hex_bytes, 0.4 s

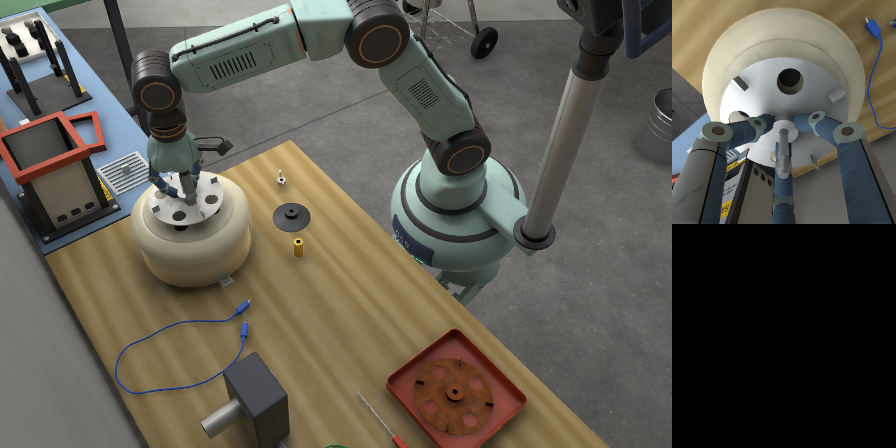R -255 788 719, 0 100 0, -49 0 -87, 23, tips 0 -19 146, 17 10 146, -17 9 146. Base. Camera 955, 3 77 64, 100 -4 0

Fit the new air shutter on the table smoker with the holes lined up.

7FC7FD929800800800F25800800800800800800800800800800800800
